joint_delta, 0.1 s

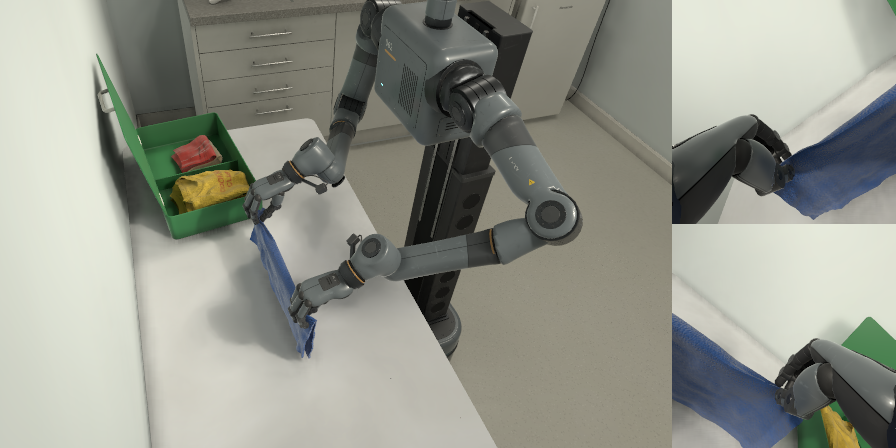R joints 8 13 -55 104 -34 -69 65, 498 20 161, 29 1 -96, 96 1 29, 2, tips 17 42 121, 25 60 125, 6 60 124, -13 55 121. L joints -14 76 -31 116 -17 -29 91, 492 344 159, 29 0 -96, -96 -1 -29, 3, tips 18 -41 122, 25 -60 125, 6 -59 124, -13 -54 121. Torso joints 748. Base. Camera 724 977 1106, -30 -65 -70, -93 38 5

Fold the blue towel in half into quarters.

R492505491492473516521498t502511496i499490497m500496499r500501500 L481476514489466511506497t500489496i499510496m500505498r500500500 B500500500
